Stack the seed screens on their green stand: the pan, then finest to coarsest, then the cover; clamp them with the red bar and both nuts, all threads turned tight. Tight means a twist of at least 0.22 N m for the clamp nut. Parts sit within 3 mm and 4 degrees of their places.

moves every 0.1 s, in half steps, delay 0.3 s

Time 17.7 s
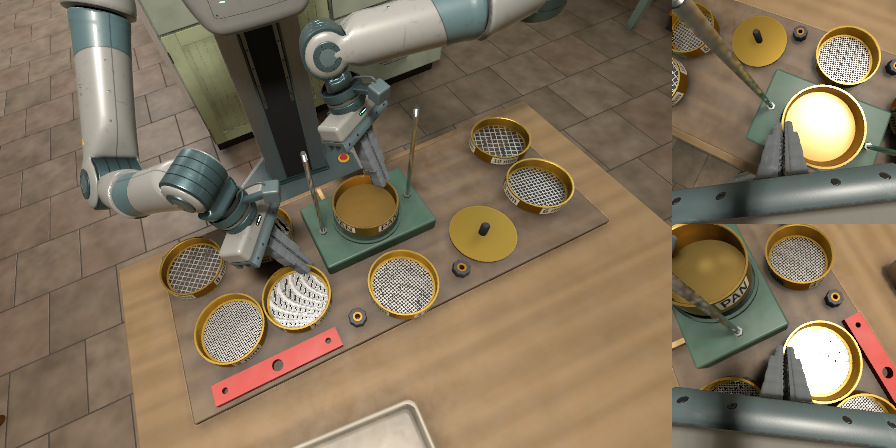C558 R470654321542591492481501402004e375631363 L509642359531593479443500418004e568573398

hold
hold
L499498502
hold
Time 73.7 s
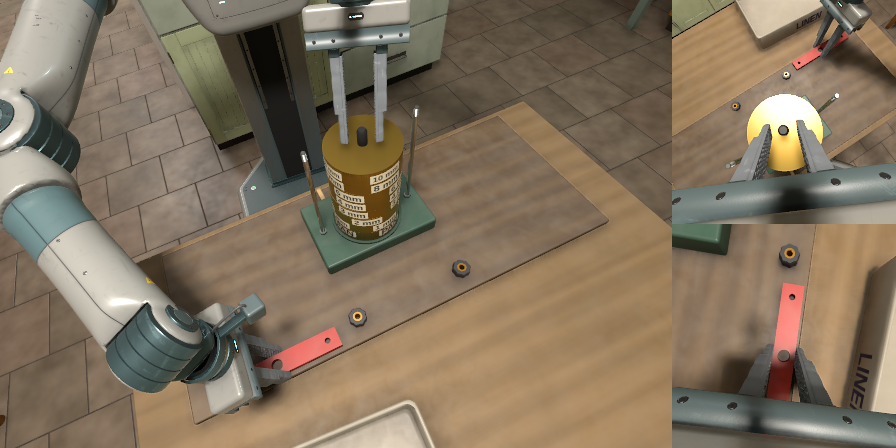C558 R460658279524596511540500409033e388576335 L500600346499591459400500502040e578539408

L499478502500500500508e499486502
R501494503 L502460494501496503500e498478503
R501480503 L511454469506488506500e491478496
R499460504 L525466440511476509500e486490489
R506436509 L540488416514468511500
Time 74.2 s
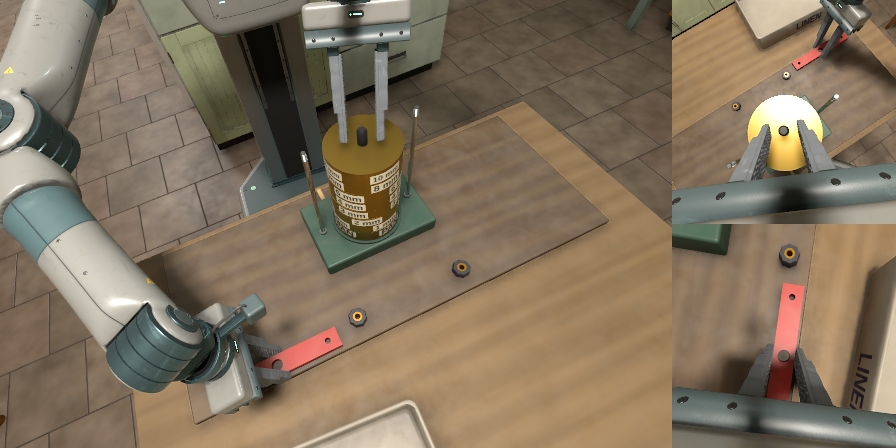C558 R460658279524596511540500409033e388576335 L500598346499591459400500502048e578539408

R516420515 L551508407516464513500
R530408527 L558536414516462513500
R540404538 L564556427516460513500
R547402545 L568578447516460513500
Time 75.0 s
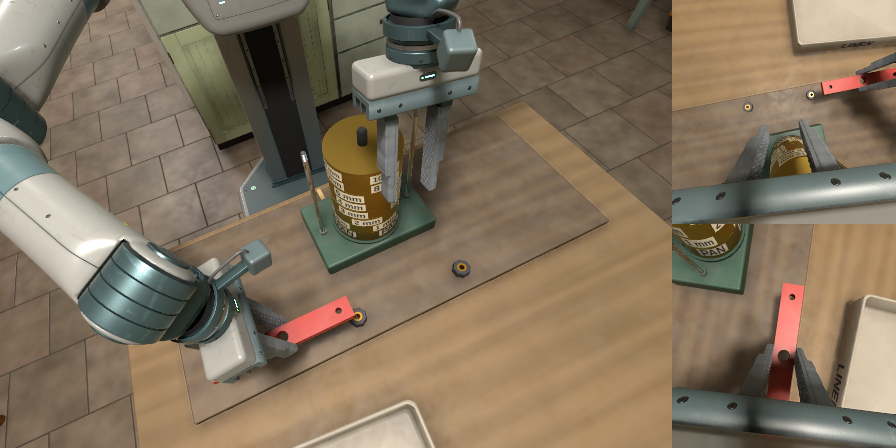C558 R468634285524596510540499408033e386564334 L516604322499597475408489462048e573542403

R540406559e518446502 L559608498516460505500e493556493
R538408563 L558608499517460504500
R535412568 L555606500515458503500
R533418574 L550598499513462502500
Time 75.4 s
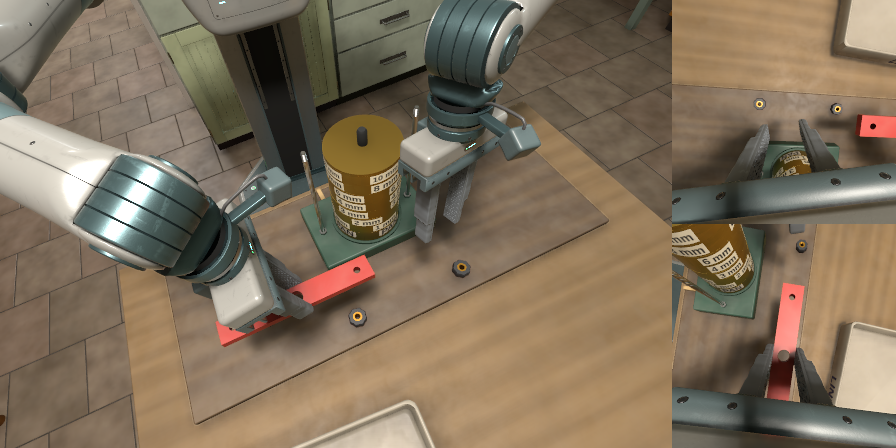C558 R476617295524596510540499408033e387555334 L527623319499599485421491439048e573553401

R534424580 L543586497512466500500
R535430585 L531566496510474499500
R536438591 L521548497507480500500
R538450596 L510528499
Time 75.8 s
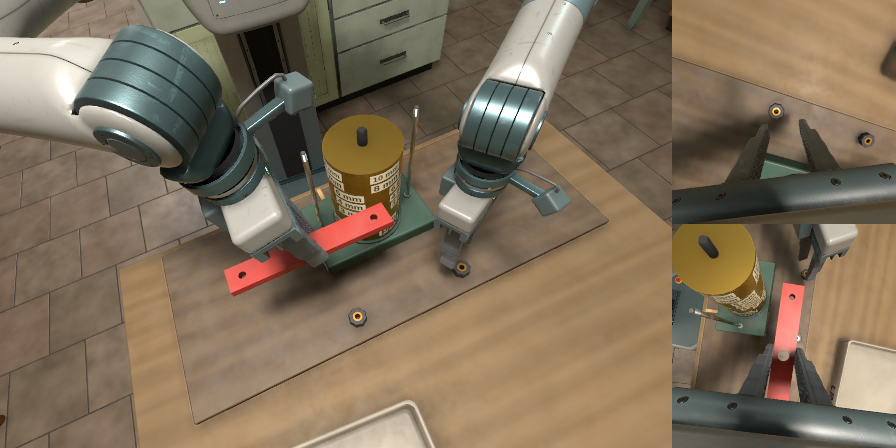C558 R483602306524597510540499408033e388545335 L537642318500600495439496421048e572562400

R539460602
R541472606
R542482604
R540492596e536482507
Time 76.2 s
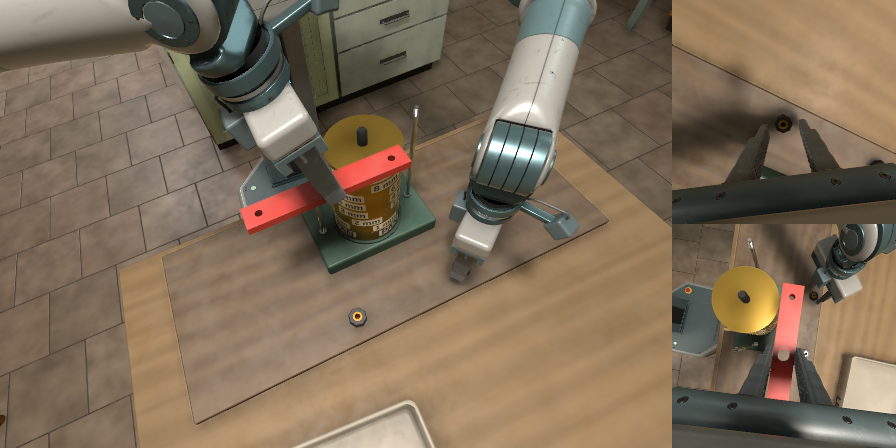C558 R490592322524596510540499408033e391538336 L541650318499600500448500415048e569568398

R535502585
R527506565
R519510548 L499496502
R510506525
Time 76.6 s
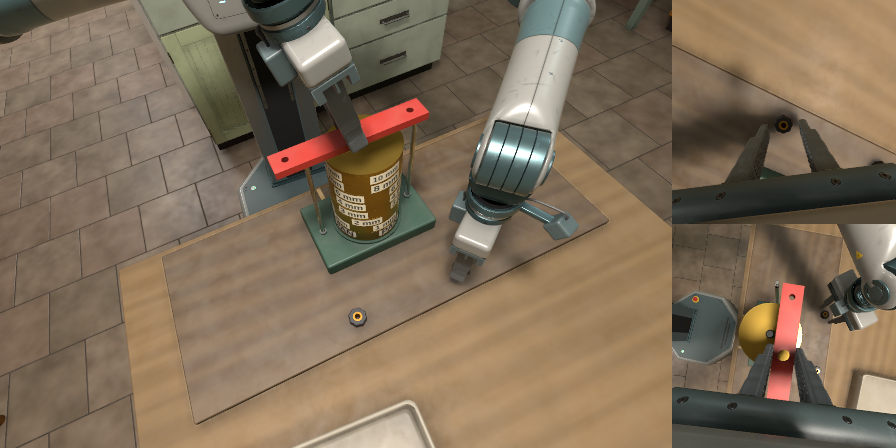C558 R497589340524597510540499408033e396534337 L541650318500600500448499415048e569568398

hold
R499500504
hold
hold
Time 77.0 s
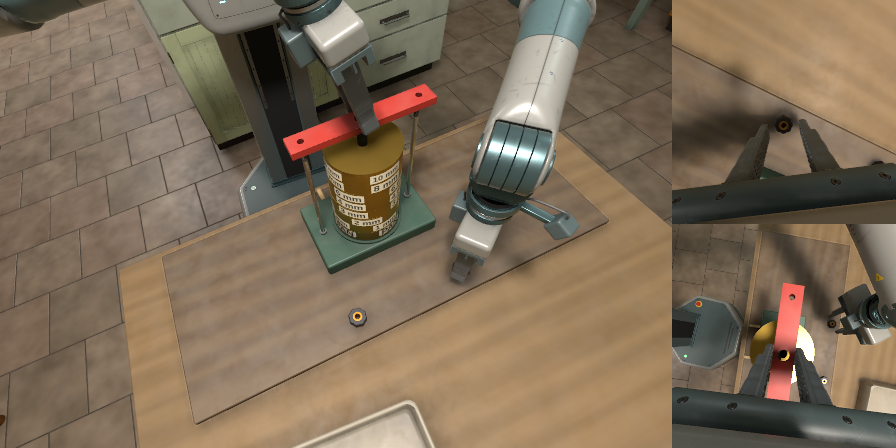C558 R501591348524596510540500408033e400533338 L541650318500600499448499415048e569568398

hold
hold
R497498501
R496498499 L496496502
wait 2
L497498501
hold
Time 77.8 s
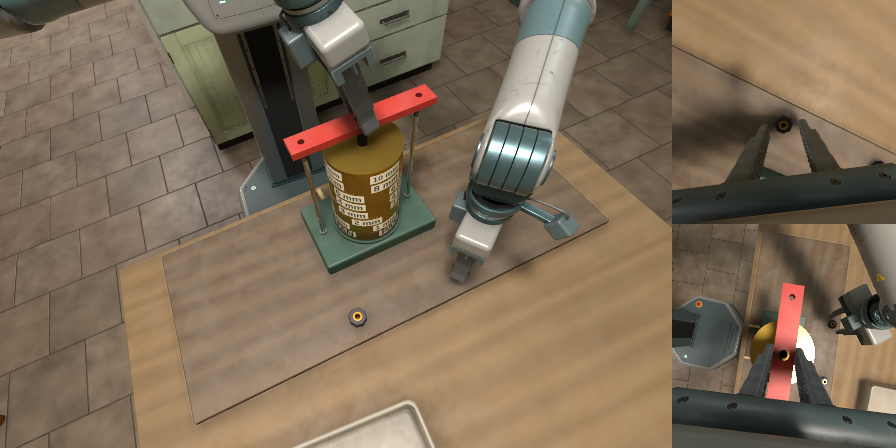C558 R501591348524596511540500409033e400533338 L541650318500600499448499415048e569568398

hold
R498506503 L498520503
R497512505 L499538504501498498500
R498520503 L499544504
R499520502 L500532500
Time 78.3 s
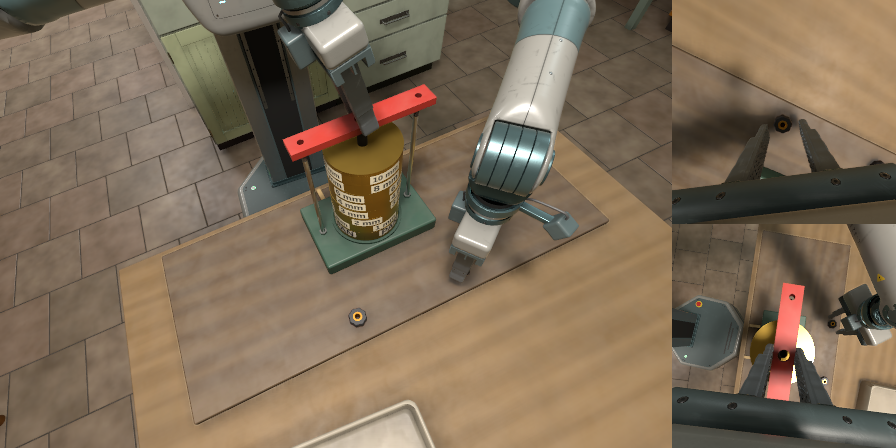C558 R501591347524596511540500409033e399533338 L541650317500600499448499415048e569568398

R499518502 L500516500
R498514503 L499506502
hold
L498498503
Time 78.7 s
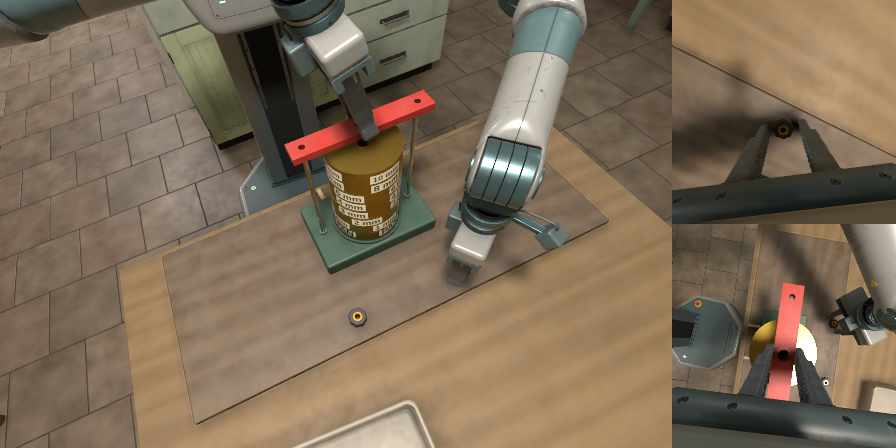C558 R501594348524596511540500409033e399535337 L541657318500600500449500414048e568572397

hold
hold
hold
L499498502500500500460
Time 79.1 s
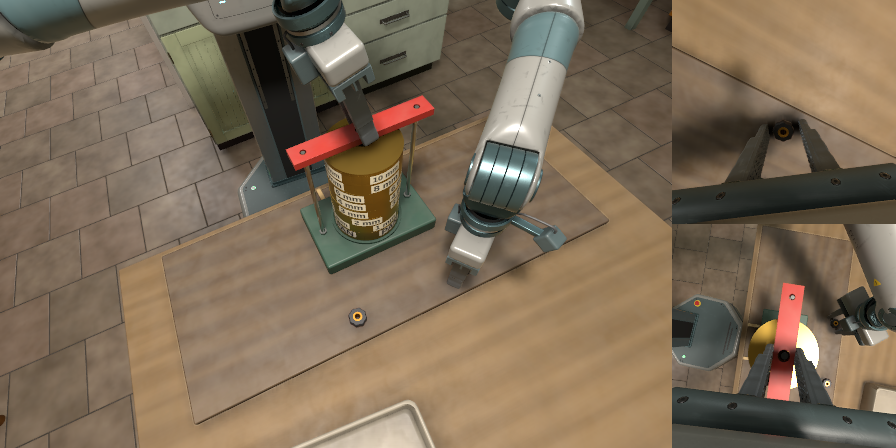C558 R500597348524596511540500409033e399536337 L541658318500600500449500414048e567573397

L499498502500500500460
L499496502500500500464
hold
hold
hold
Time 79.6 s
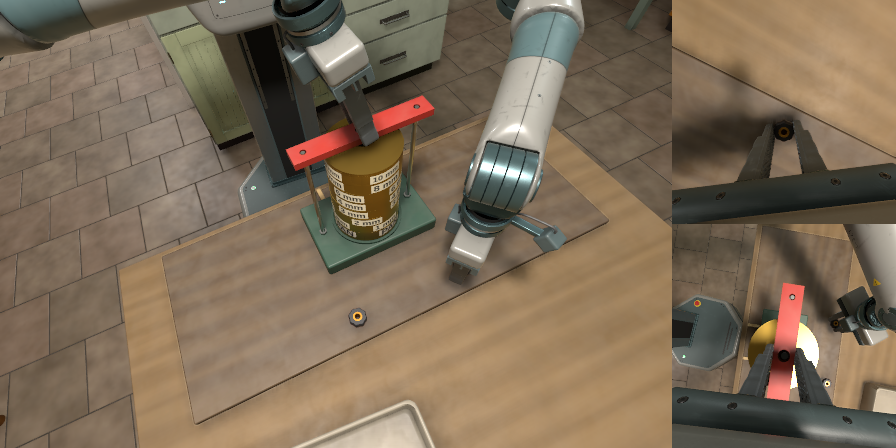C558 R500597348524596511540500409033e399536337 L541658318500600500449500414030e567573397

R499502502499502502500
R497506501
R497512501
R497516501
R499516502
R499514502
R498508503
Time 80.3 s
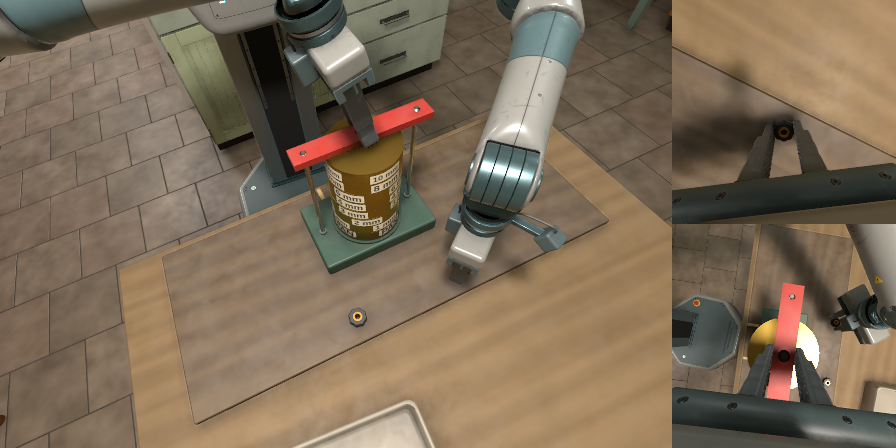C558 R500598348524597510540500408033e400537337 L541658318500600500449500414030e567573397

hold
hold
R496500502500500500517
hold
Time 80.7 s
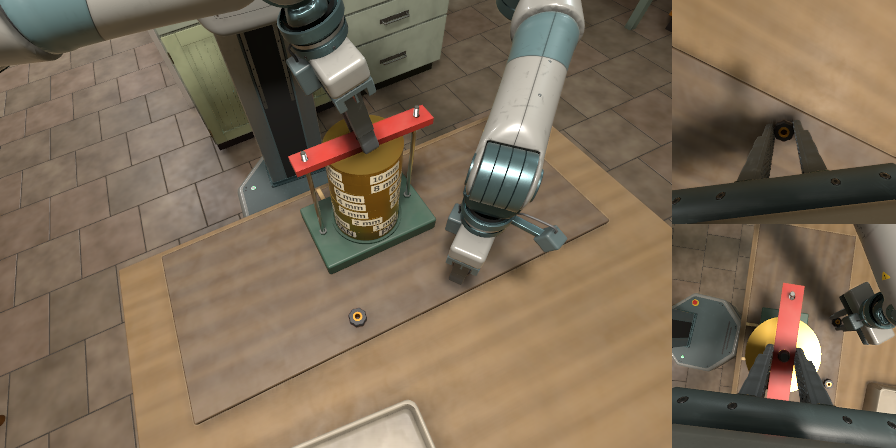C558 R501600348524597510540500408033e400538337 L541658318500600500449500414030e567573397

hold
R499498502
hold
hold
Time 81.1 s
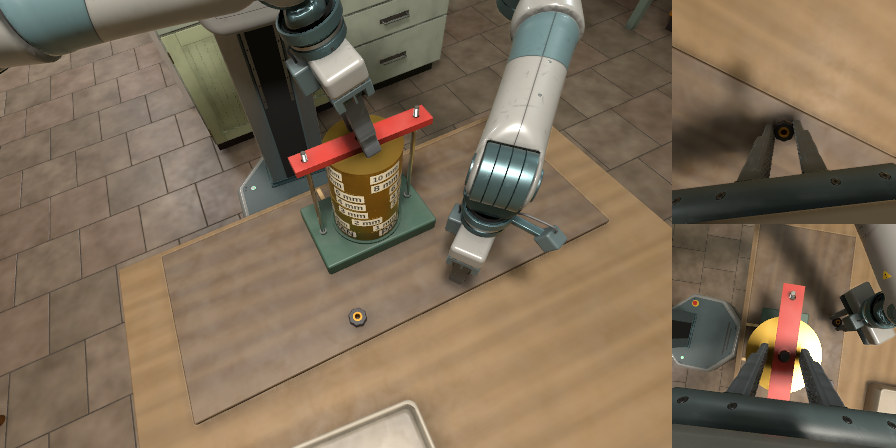C558 R500601348524597510540500408050e399539337 L541658318500600500449500414030e567573397

R499478502 L497478505500498500500
R497456498499498502497 L496454509500494500500
R491436477498496503500 L496424521500486500500
R483434453497494505500 L494406534500480500500
R474456419496494507500 L493390543500474500500
R471486395495492508500 L492382549502470501500
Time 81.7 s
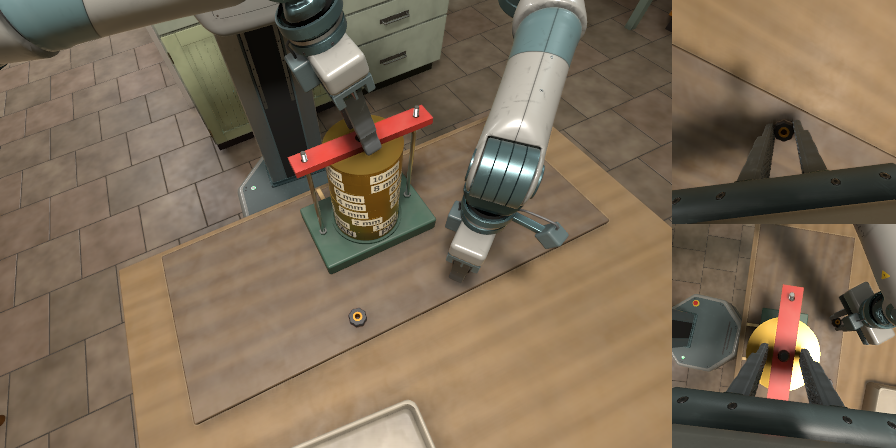C558 R500598347524597510540500408050e399537337 L541655318500600500450500414030e568571398

R471522383493492510500 L491378551502470501500e527430525
R476550387492492509500e521528497 L489376553502470501500e529430526
R481574397492492509500 L488376554502468501500
R488588409492492509500 L485376557502468501500
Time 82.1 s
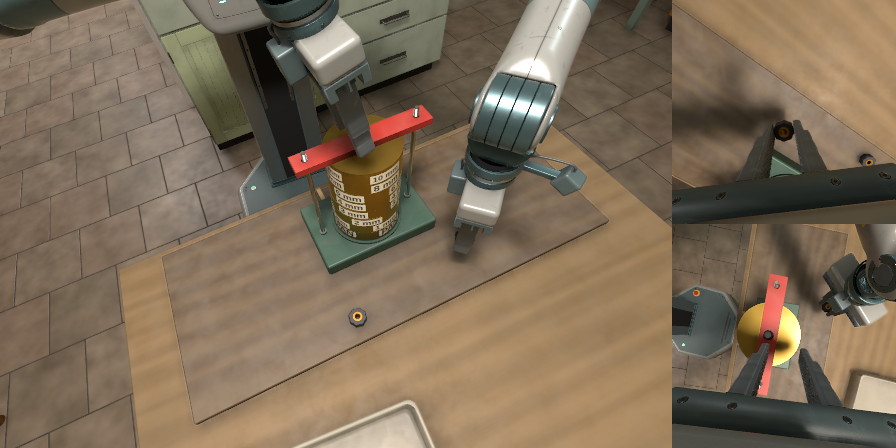C558 R497590335520598509543500410047e399534338 L540637325500600499463499407030e575561403

R494604422492492509500 L480378561503468499500
R497612431492492509500 L470382564503470499500
R501618443492490509500 L460392569502470501500
R500620452493490510500 L446404575502470501500
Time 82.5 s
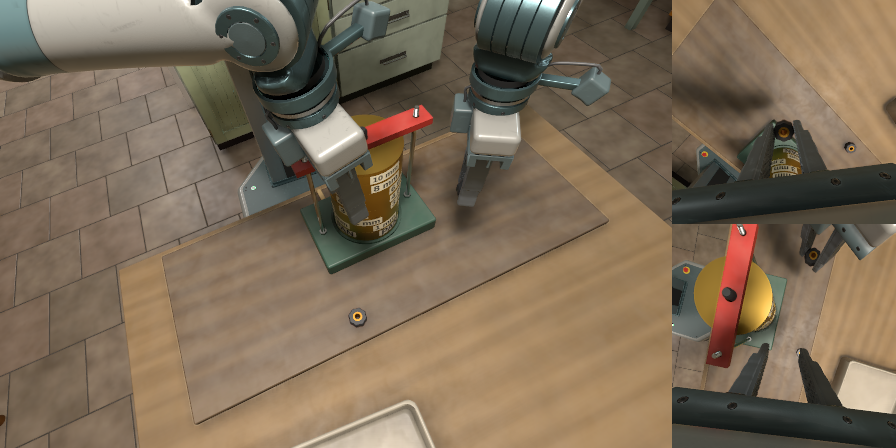C558 R494601316514599507548499412047e403540337 L538615334500600499482499402030e580549409

R502624461493492510500 L438428574502472501500
R501624465493492510500 L434454569503474499500
R498616470493492507500 L439484553503480502500
R496604476493492507500 L452502538503486502500
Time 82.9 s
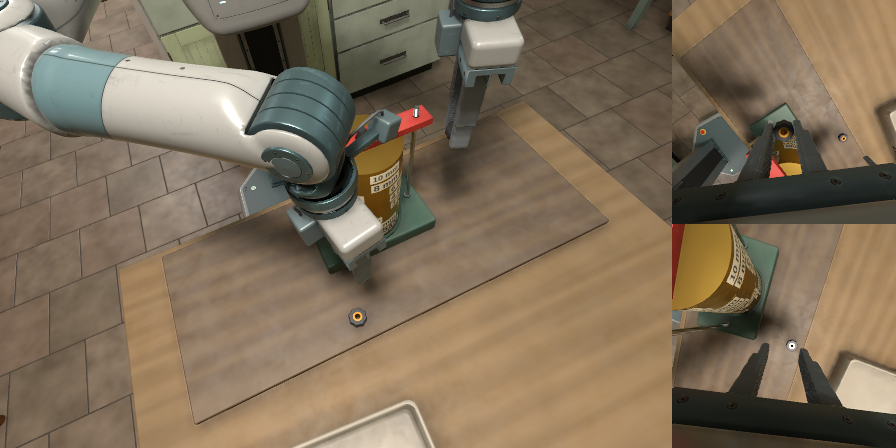C558 R494621305508600504553500415047e411551337 L532596345500600499500499400030e583538414

R495580482 L471506522502492501500
R497558491497496505500
R496532495
L496498502
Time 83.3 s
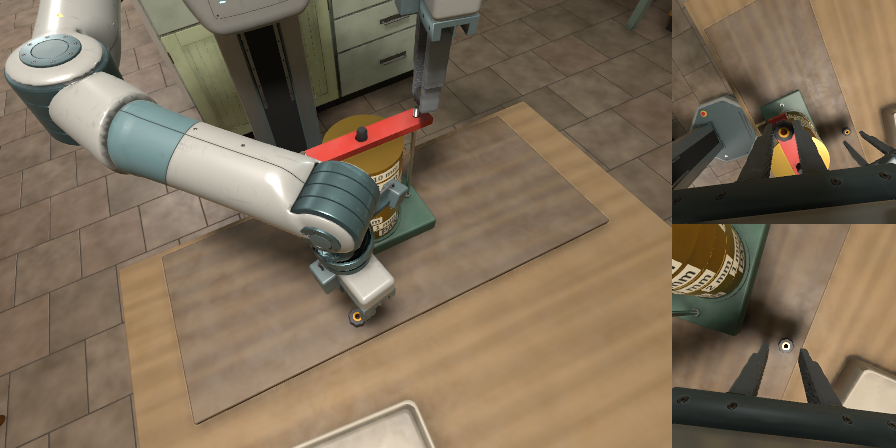C558 R494642299502600502557500418047e418562339 L522591355500600500514500401030e582534415

R497500501498500499500
R496498502
hold
hold
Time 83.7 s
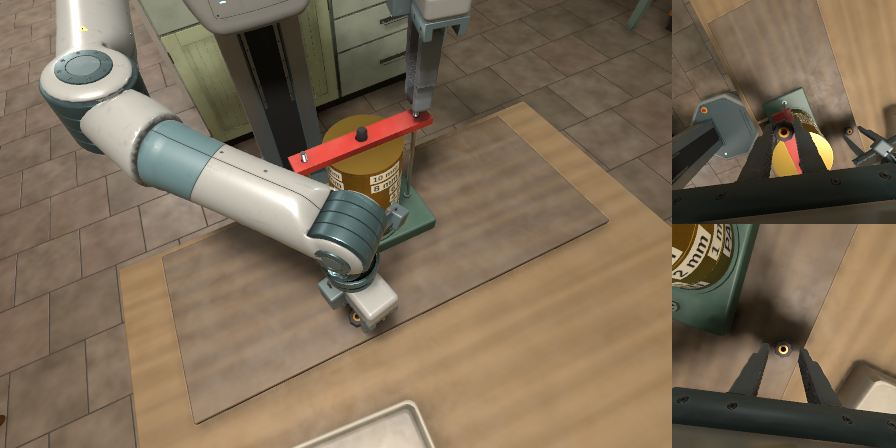C558 R494650297499600500559501419047e422567340 L521592357500600500515500401030e582534414

R499518504 L501504503
R499536504 L502512501
R499542504 L502518501
R496532502 L500520500
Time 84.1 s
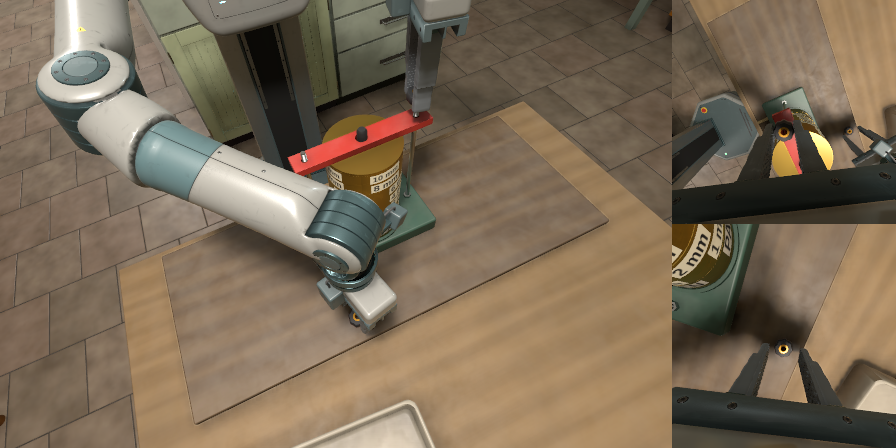C558 R493650297500600500559500419047e421567340 L520592357500600500515500401030e582534414

R496518502 L499518502
L501520503
hold
hold
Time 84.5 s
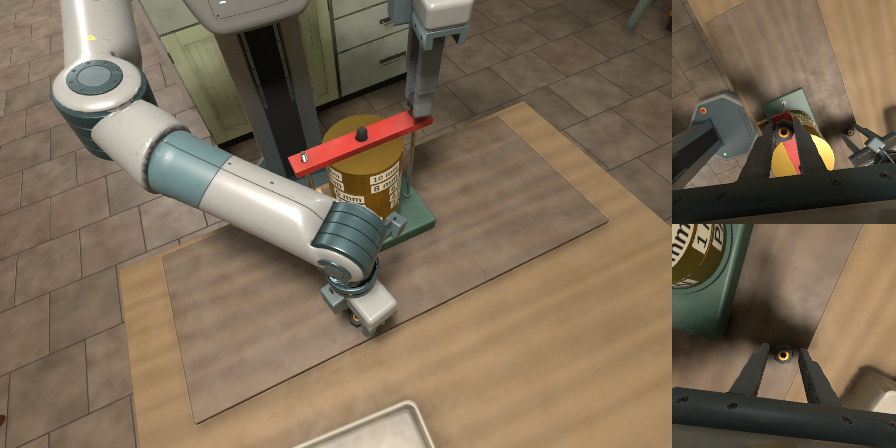C558 R494657297500600500559500419047e422571340 L521594356500600500515500401030e582536414

hold
R499496502500500500460
R499496502500500500460
R499496502500500500465
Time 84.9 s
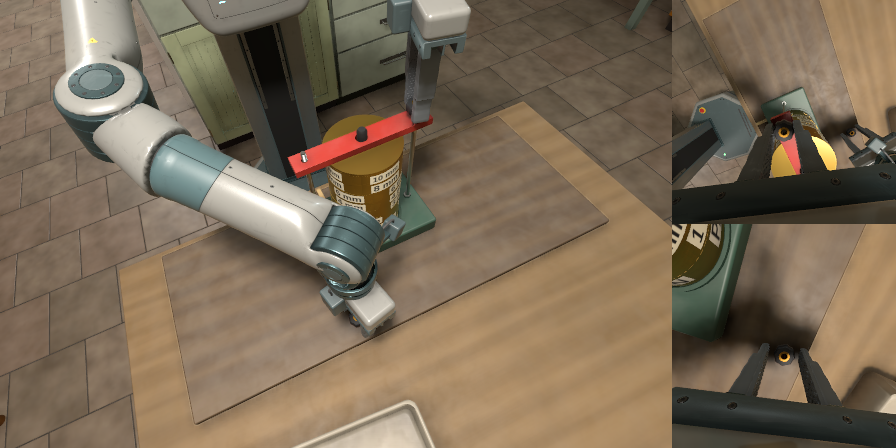C558 R493658297500600500559500419047e422571341 L521597356499600500515500401030e583537414

R499498502
hold
hold
R497478508498498499500
R496456514498494499500
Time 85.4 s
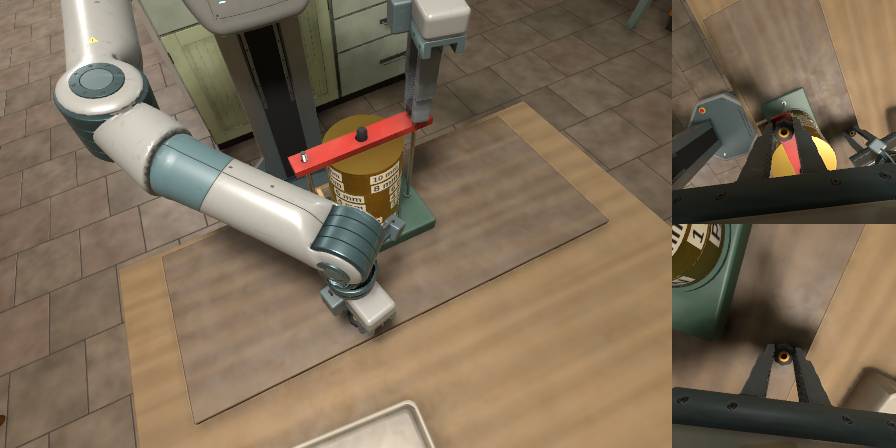C558 R493658297500600500559500419031e422571341 L521597356500600500515500401030e583537414

R493428526500488500500
R488412540503482499500
R486396548503478499500
R482386550500476500500
R478380548502474501500e461422494
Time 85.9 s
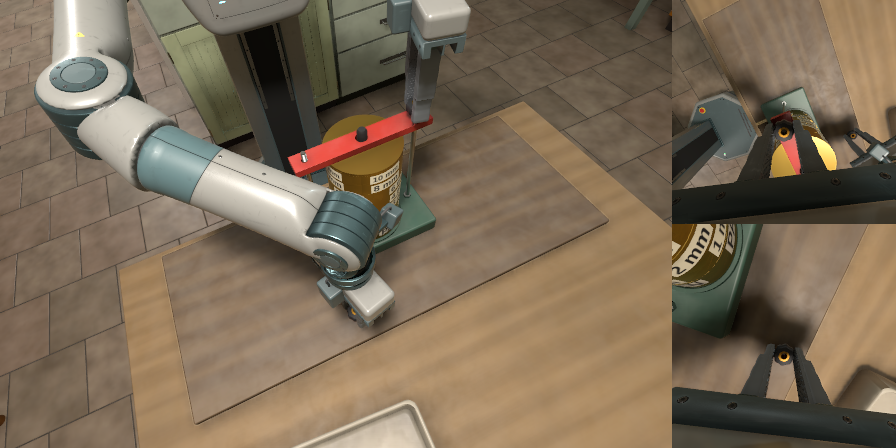C558 R493652299500600499562499421031e419567339 L521597356500600500515500401030e583537414

R477378547502472501500e466422497
R478376545502472501500e469428499 Le497496498
R477378547502472501500
R477378550502474501500
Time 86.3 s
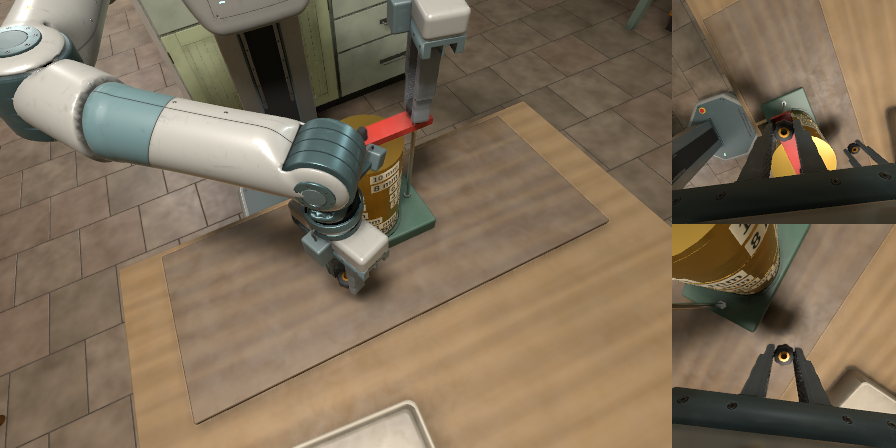C558 R490633307501600499572499431031e410555337 L521597356500600500515500401030e583537414

R472384554502474501500
R471390567502474501500
R469402577502474501500
R472424584500474500500
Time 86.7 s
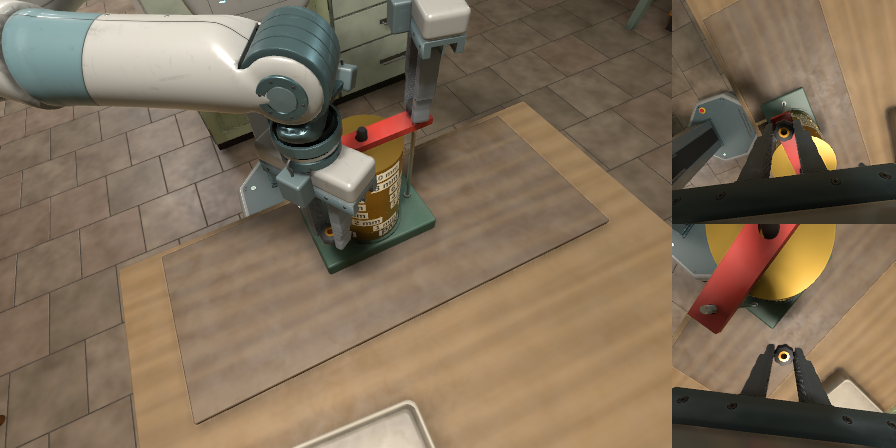C558 R486611315501600499583499444031e403542337 L521597356500600500515500401030e583536415

R475450586502478501500
R481480573502482501500
R487498556502488501500
R494506532
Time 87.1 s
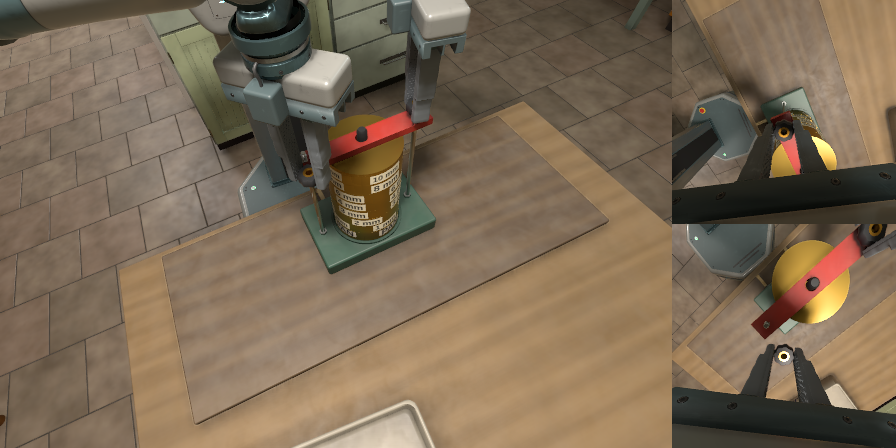C558 R481593327501600499591499458031e396532338 L521597356500600500515500401030e583536415

R497504515
hold
hold
hold
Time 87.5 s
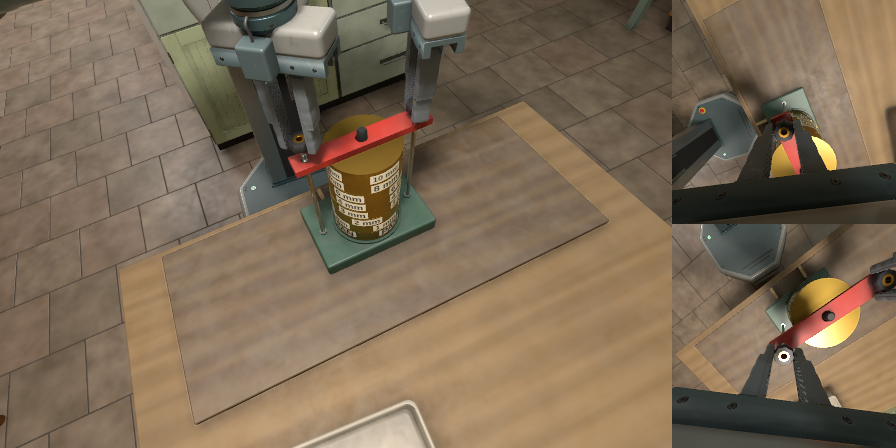C558 R478591338501600499594499466031e393530338 L521597356500600500515500401030e582536414

hold
hold
hold
R501500503
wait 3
R500504500499498502500e504498501
R498510499
R500516500
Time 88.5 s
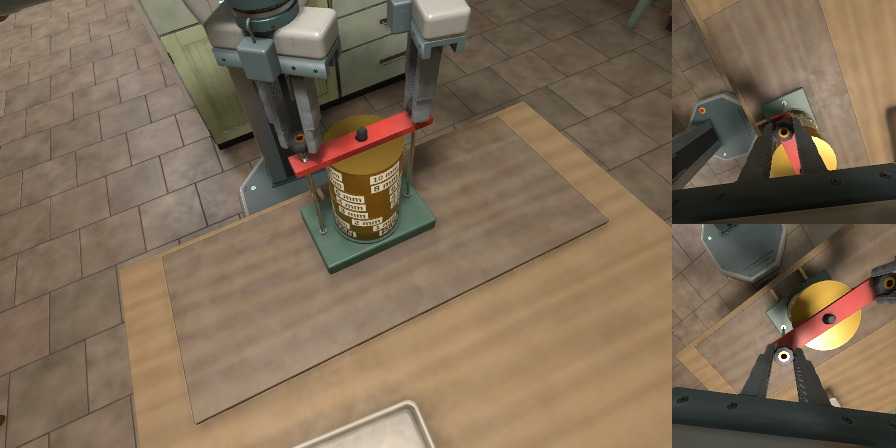C558 R479592338500600500594500466031e394530338 L521597356500600500515500401030e582536414

R500518500
R499516502
R499514502
hold
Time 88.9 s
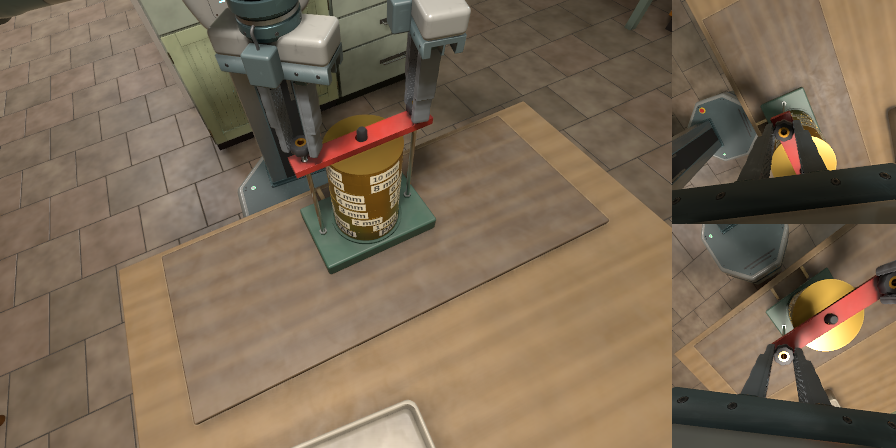C558 R479594338500600499594500467031e394530338 L521597356500600500515500401030e583536414

R499504502
hold
hold
R501500503500544500505 L501502503501544498505
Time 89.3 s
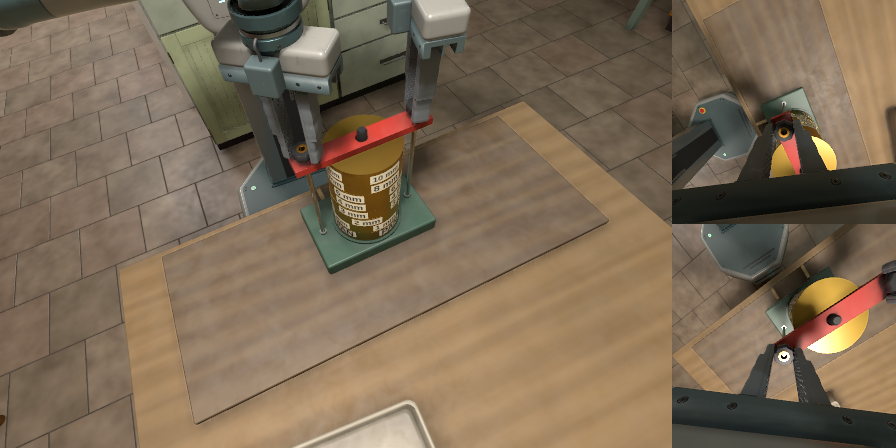C558 R479596338500600500594500467031e394532338 L521597356500600500515500401030e583536414

R501500503500588500500 L501502503501588498500
R501500503500620500500e503480507 L501502503500620500500
R501500503500628500500 L501502503498630499500
R501500503498630499500 L501502503498632499500
R501500503498630499500 L502502501500632500500e501516496
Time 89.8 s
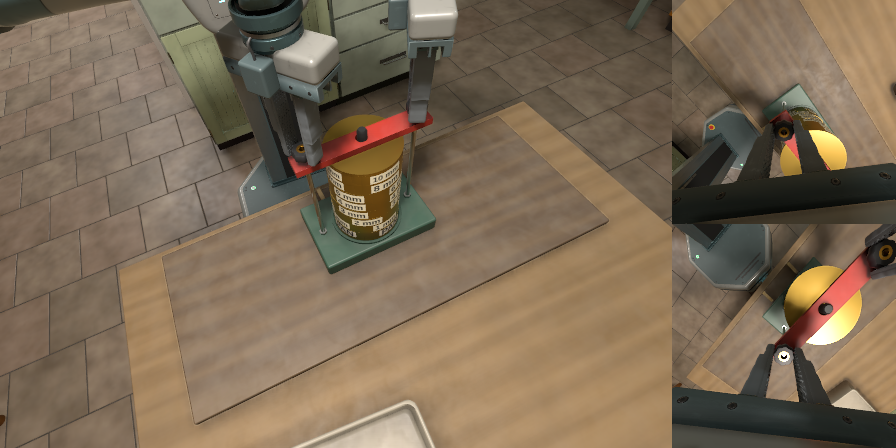C558 R479596338499600500579500439031e394531338 L521597356500600500483500401030e583537414

R501500503498630499500 L502502501500632500500
R501500503498632499500e503472509 L502502501500632500500
R501500503498632499500 L502502501500632500500
R501500503498630499500 L502502501500632500500
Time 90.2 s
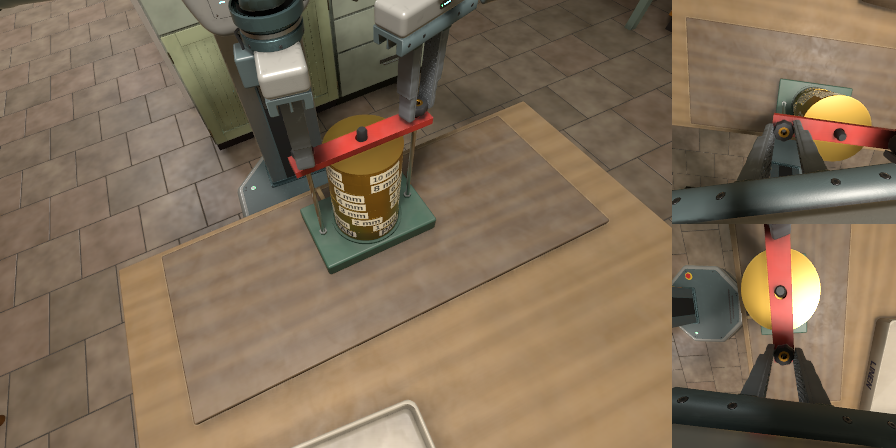C558 R479597338499600500511500401031e394527339 L521597357500600500417500444030e583541413

R501500503498630499500 L501502503500632500500
R501500503498630499500e506468513 L501502503500632500500
R501500503497630501500 L499502502500632500500
R501500503497630501500 L499502502500632500500
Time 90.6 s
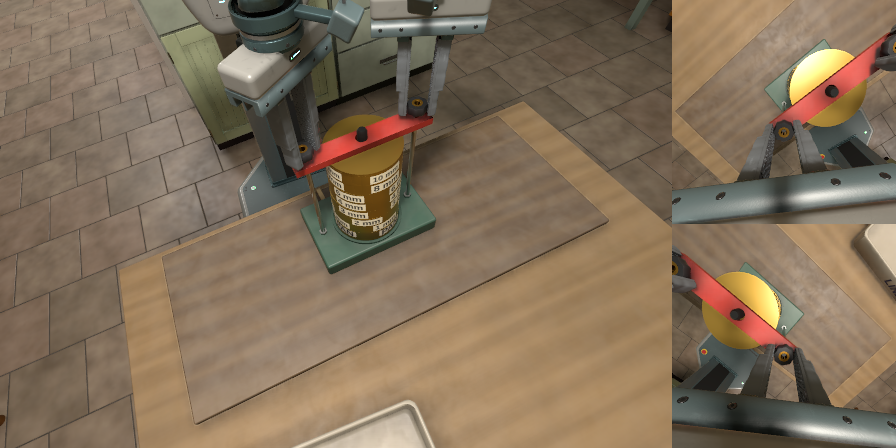C558 R479597338499600500436500423031e394521341 L521597357500600500402500521030e583543413

R501500503497630501500 L499502502500632500500e497516493
R501500503497630501500 L499502502500632500500
R501500503497630501500 L499502502500632500500e498508496
R501500503497630501500e518462524 L499502502500632500500e499488502
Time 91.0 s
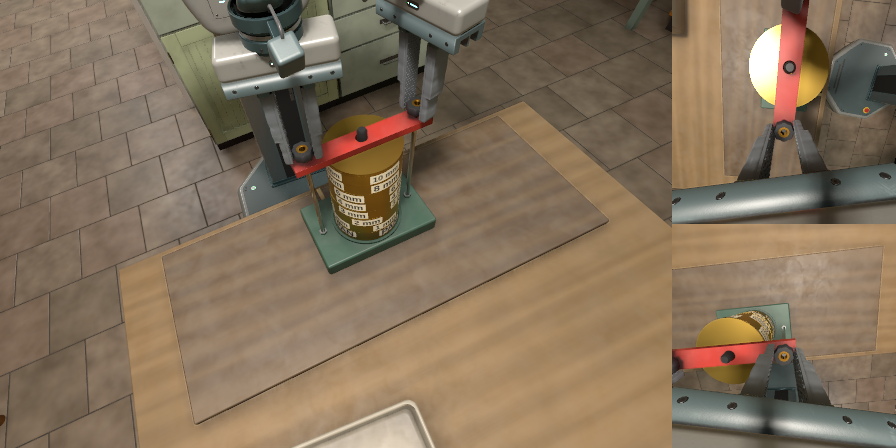C558 R479597338500600501400500493031e395515344 L521597357501600500447500585030e583546412

R501500503497632501500 L499502502502632501500
R501500503497624501500 L499502502502624501500
R501500503499586502500 L501502503500586500500
R501500503499542502500 L501502503500544500500
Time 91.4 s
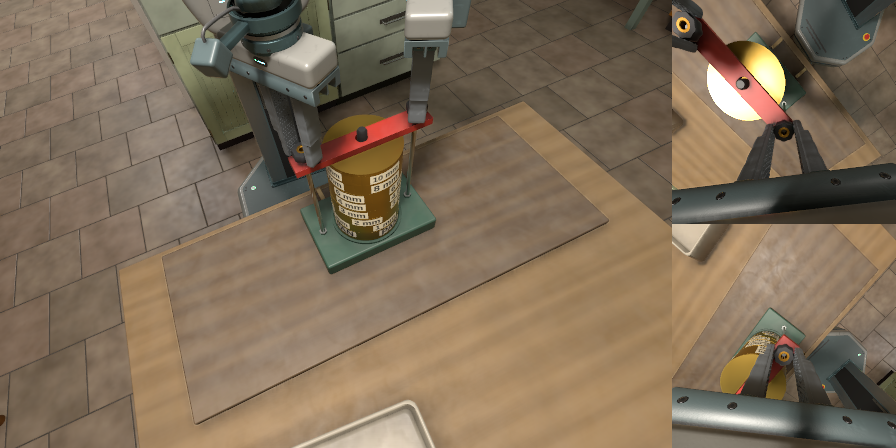C558 R478597338500600500426500567031e396509347 L521597356500600500525500597030e583547412

hold
hold
hold
R501500503499454502510 L499500502500458500510e498492499
